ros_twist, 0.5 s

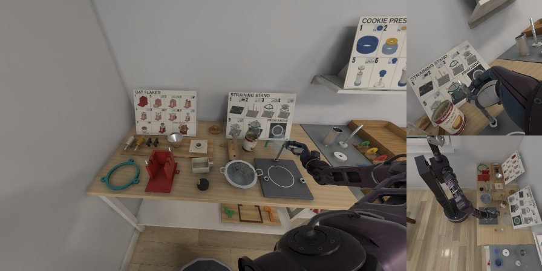R 394 -593 956, 91 31 -28, 32 -95 0, 6, tips 12 30 104, 20 49 105, 5 48 105, -8 35 47, -18 35 43. Base. Head -23 42. Camera 127 -37 1438, 68 -29 -67, -39 -92 0

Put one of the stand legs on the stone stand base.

twist: {linear: {x: 0.000, y: 0.000, z: -0.018}, angular: {x: 0.02, y: -0.01, z: 0.00}}
gripper: {position: 0.000}
thumb: {thumb_x: 0.000, thumb_y: 0.000, thumb_z: 0.000}
index: {index_x: 0.000, index_y: 0.000, index_z: 0.000}
middle: {middle_x: 0.000, middle_y: 0.000, middle_z: 0.000}
ring: {ring_x: 0.000, ring_y: 0.000, ring_z: 0.000}
little: {little_x: 0.000, little_y: 0.000, little_z: 0.000}
cmd_vel: {linear: {x: 0.000, y: 0.000}, angular: {z: 0.000}}
head: {pan: 0.00, tilt: 0.00}
